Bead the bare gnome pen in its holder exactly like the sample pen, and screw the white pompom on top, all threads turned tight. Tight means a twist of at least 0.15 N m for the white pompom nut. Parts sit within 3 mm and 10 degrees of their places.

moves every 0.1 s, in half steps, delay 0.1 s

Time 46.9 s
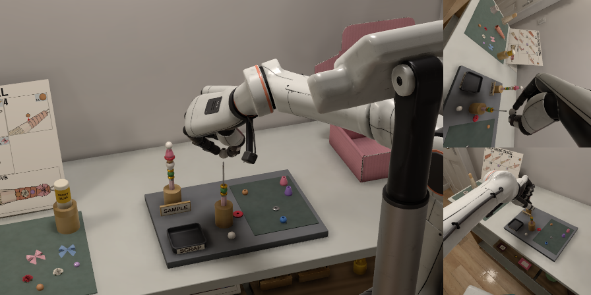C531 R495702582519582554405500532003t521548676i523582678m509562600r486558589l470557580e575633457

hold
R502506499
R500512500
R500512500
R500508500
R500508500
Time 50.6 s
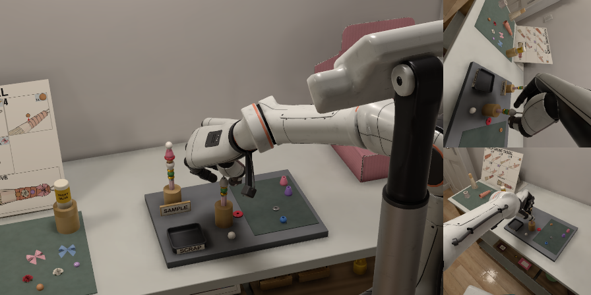C531 R494720582519582554405500532011t521543676i522589678m509562605r486557594l470555585e572632461

R499492498502500499500t500494500i500506500m499499500
R499480498505502498500t500489500i500511500
R501476497510504498500
R500484496512502497500
R498492496513502494500i500502500
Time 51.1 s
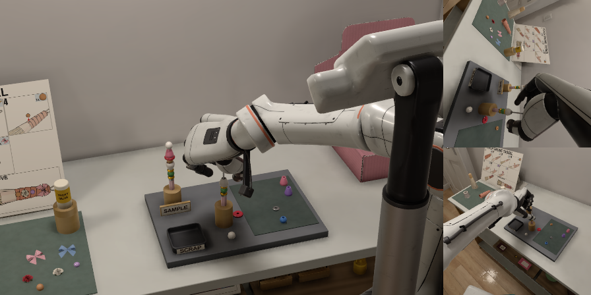C531 R494716582521579558406500534026t521533676i523599678m508562605r486557594l470555585e574633460

R498494496513504494500
R498498495513504494500
R498500495515502494500
R498500496516502493500
R498502496518504492500i499500500
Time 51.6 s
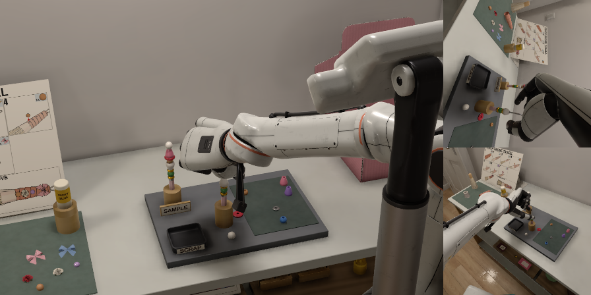C531 R494715581527569567407500537027t521532676i523600678m508561605r486557594l470555585e577633460

R498506496522506490500
R498508495526506489500
R496510495529506487500
R496516495534506483500
R493522494539508480500
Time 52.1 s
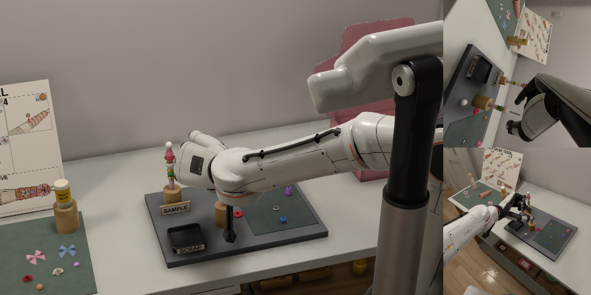C531 R493716581537549579409500542027t521532676i522601678m508561605r486557594l470555585e576632464

R493524494541508480500
R494526496539508479500i499500500m501500501
R497526497535508480500
R498528496531508482500
R498528496525508482500
